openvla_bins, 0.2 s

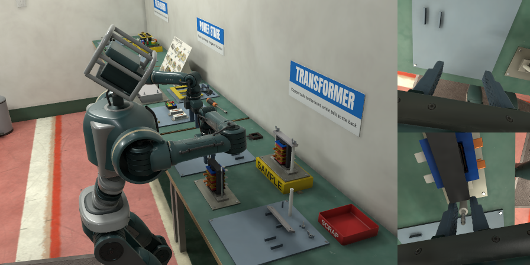R 45 115 1737, 4 90 43, -94 18 -29, 22. L -18 -47 1911, 3 90 43, 34 39 -85, 67. Base. Camera 1776, -4 -90 -43

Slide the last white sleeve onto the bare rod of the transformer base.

128 112 120 128 128 128 51 128 128 128 128 128 128 156 128 128 128
